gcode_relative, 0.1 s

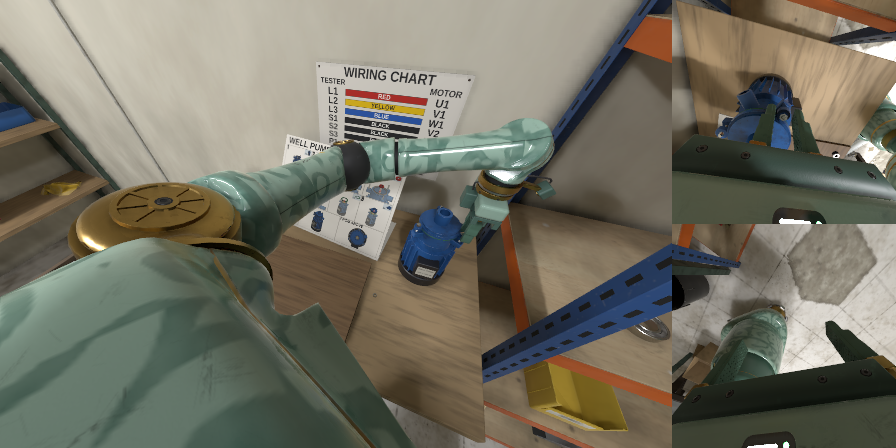R 258 -288 -13, 0 -1 -100, -12 -99 1, 110. L 549 175 212, 0 0 -100, -84 -55 0, 24. Base. Head 55 46. Camera 104 66 598, 40 57 -72, 82 -57 0

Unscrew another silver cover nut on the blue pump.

T2 G91 G1 X-1.1 Y0.0 Z0.2 A0.0 B0.0 C-12.6 S24.1
